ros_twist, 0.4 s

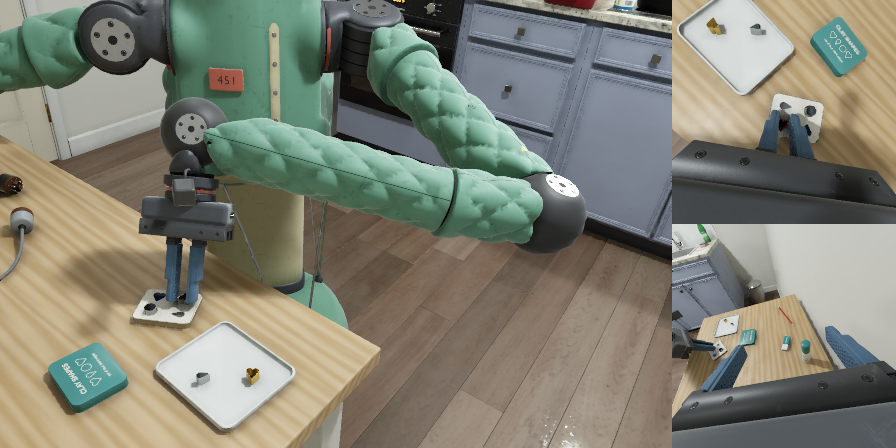R 674 -464 231, 72 55 -43, 62 -78 4, 110. L 632 -99 25, 49 -12 -87, -24 -97 0, 15. Camera 1203 -3 499, -83 15 -54, 14 99 5

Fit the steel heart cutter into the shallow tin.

right_twist: {linear: {x: 0.000, y: 0.000, z: 0.000}, angular: {x: 0.00, y: 0.00, z: 0.00}}
right_gripper: {position: 0.110}
left_twist: {linear: {x: -0.001, y: 0.002, z: 0.023}, angular: {x: 0.00, y: 0.00, z: 0.00}}
left_gripper: {position: 0.027}
